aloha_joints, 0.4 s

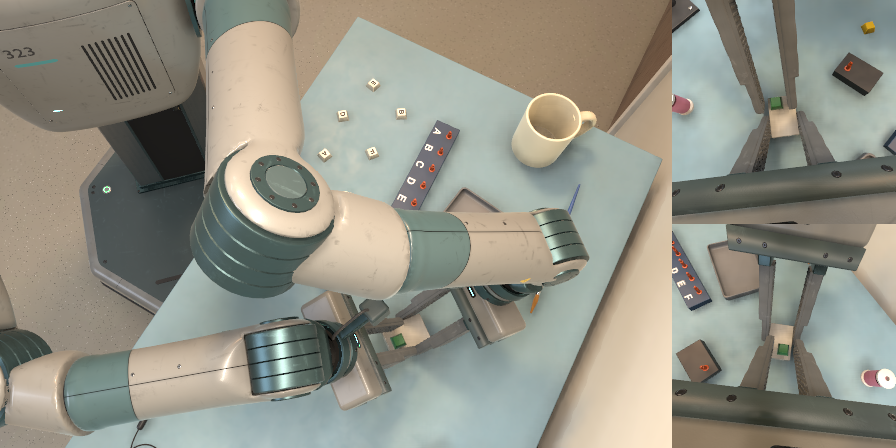R joints 78 -7 -73 80 -97 72 -15, 543 308 46, -7 56 -82, 99 13 0, 30. L joints 113 -12 122 110 81 89 -172, 533 336 17, 7 -51 -86, -99 -13 0, 40. Torso joints 545. Camera 663 190 895, -33 9 -94, 26 97 0
[1.967, -0.210, 2.124, 1.917, 1.409, 1.557, -2.996, 0.31, 1.357, -0.120, -1.276, 1.388, -1.696, 1.256, -0.266, 0.24, 0.545]

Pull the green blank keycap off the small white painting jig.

[1.953, -0.211, 2.132, 1.912, 1.420, 1.545, -2.996, 0.00, 1.354, -0.128, -1.278, 1.372, -1.698, 1.251, -0.273, 0.24, 0.543]
